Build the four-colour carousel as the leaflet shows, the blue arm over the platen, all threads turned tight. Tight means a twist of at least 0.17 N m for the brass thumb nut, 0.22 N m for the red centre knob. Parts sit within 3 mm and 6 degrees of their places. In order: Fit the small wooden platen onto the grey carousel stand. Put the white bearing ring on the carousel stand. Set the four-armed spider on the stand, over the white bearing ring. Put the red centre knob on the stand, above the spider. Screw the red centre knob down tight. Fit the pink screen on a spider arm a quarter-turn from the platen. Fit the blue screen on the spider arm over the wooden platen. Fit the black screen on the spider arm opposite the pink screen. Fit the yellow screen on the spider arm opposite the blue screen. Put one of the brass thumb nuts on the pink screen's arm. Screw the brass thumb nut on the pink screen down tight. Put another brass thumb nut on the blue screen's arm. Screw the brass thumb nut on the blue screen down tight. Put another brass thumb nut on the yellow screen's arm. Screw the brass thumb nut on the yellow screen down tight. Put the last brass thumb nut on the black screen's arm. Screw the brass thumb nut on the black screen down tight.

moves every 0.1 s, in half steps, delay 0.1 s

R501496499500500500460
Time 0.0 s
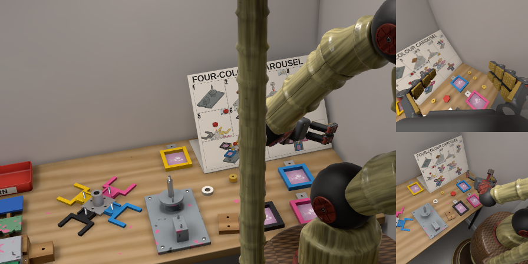C533 R555694558545545577582514444132e571587450

R500498497499502501460
R499500496496504501460
R493502496493506501500
R486504494489510503460
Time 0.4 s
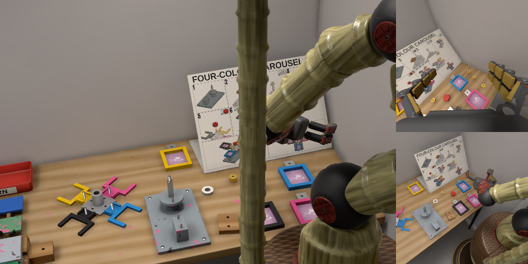C533 R555694557546547575581513442128e570586450

R480510492482516507460
R474514489477522511500
R469516486472526514500
R462518485468528519500
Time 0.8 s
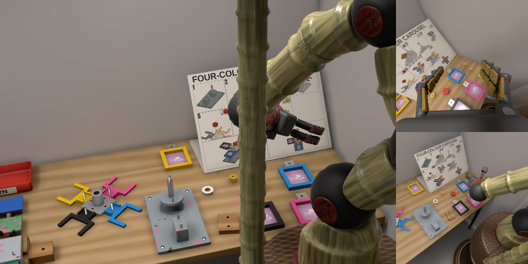C533 R549697555552560561571508430095e565583457

R457520483466528523500
R456520482466528526500
R457522481466528531500
R455522481469526537500
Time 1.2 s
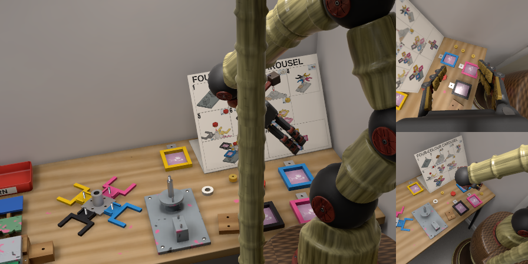C533 R539702552550580531554499416085e556579467

R452522481472526540500
R449522481475526540500
R448522482479526544500
R448522482482526547500
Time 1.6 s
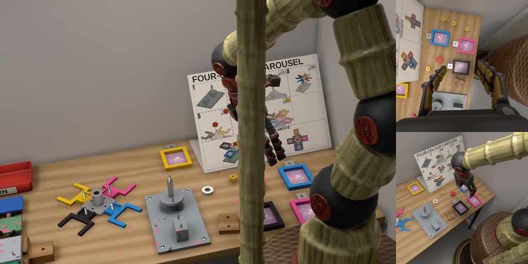C533 R528707548528596505537494407085e552577473

R446522481486526548500
R445522482490528550500
R449520483496526547500
R456516485500524542500
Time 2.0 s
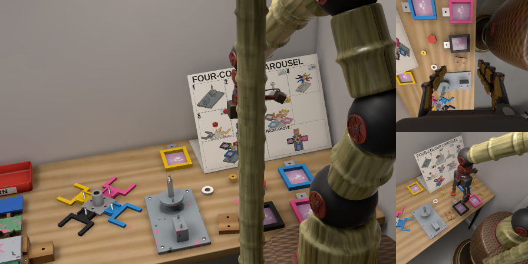C533 R515713545493600493519495402085e553577475

R463512486502522535500
R472512489503518528500
R482508493503512520500
R489504494503508514500
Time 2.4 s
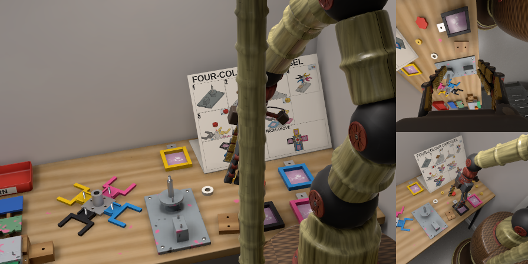C533 R507716542469595498505499400085e555579472

hold
R501498496500502503500
hold
hold
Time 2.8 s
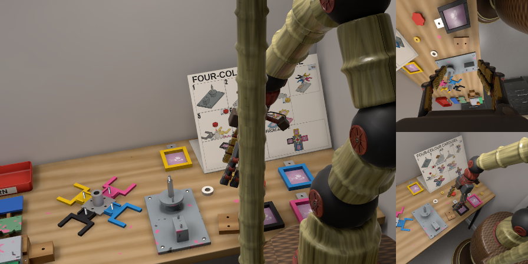C533 R506717542465594499502500400085e556580471

hold
hold
hold
R504494496
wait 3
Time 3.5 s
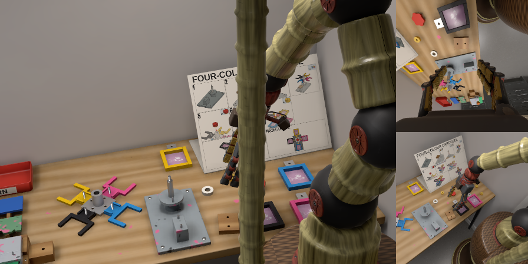C533 R506716542465594499502500400085e556580470

hold
R501500499e499506501
R503508497e500514500
R503520497e500528500
R504532499e500540500
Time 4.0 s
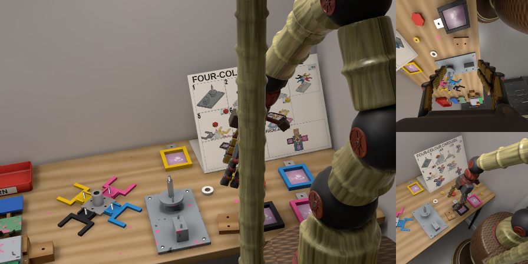C533 R506718542465594499502500400085e556581470

R503544500e499550501
R501552499e497552506
R501556499e496550510
R503550497e497548509
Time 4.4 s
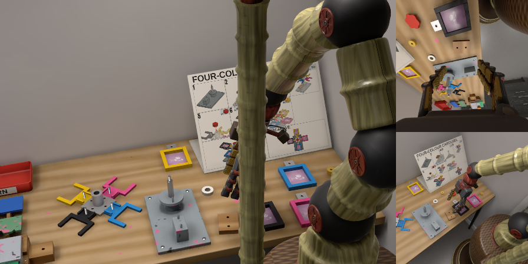C533 R506728542465594499502500400085e556591471

R503542497e499544501
R503536497e500542500
R501538499e500542503
R501538499e499542504
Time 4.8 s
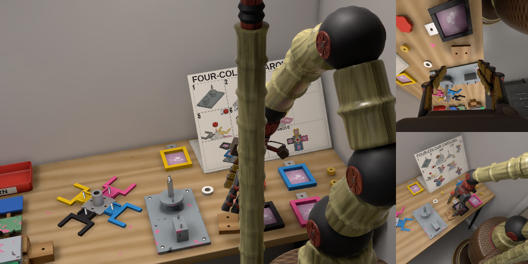C533 R506738542465594499502500400085e556601471

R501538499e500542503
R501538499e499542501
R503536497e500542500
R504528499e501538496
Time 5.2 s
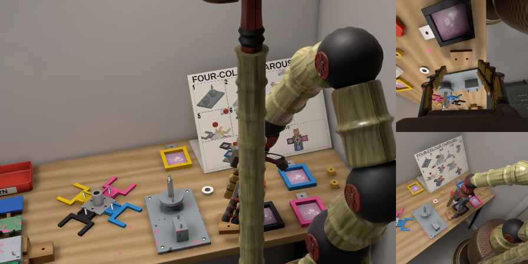C533 R506748542465594499502500400085e556610471

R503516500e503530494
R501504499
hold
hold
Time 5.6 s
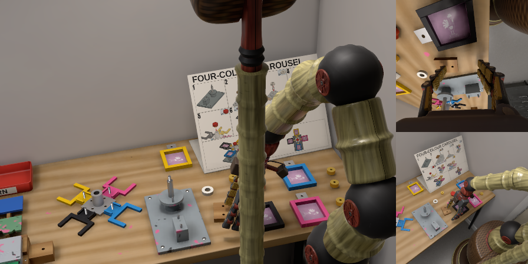C533 R506752542465594499502500400085e556616470

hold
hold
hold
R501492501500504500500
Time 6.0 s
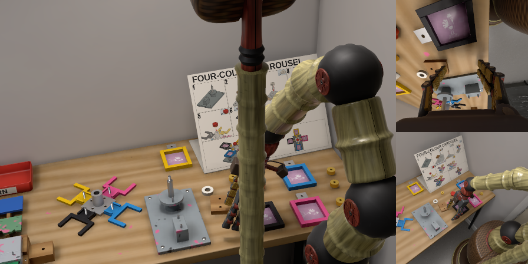C533 R506752542465594499502500400085e556616470

R500486503499512499500
R499486507497524494500
R497486511497536492486
R494486517497548492500
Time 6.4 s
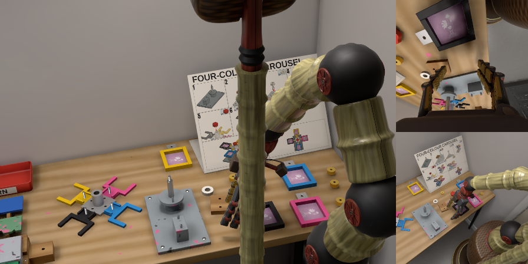C533 R506750543467594501492499400085e556615469

R494488517497556492500
R493492518499562493500
R493492521500564494500
R494494520501562496500
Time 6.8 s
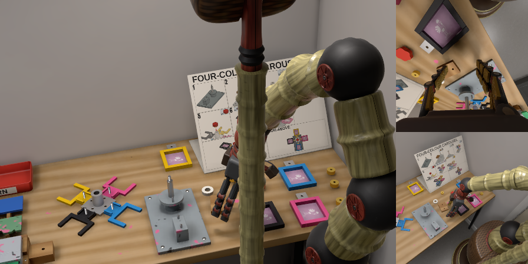C533 R504748547476596512453499412074e556612469

R494496520503562497500
R494498520506564500500
R493500521507564501500
R494502520509564503500
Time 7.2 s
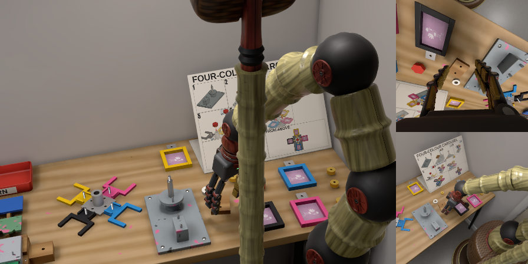C533 R502748552487597523418502443071e554611471

R494504520510562504500
R494504517511552506500
R496508513509542506500
R499508507507530504500
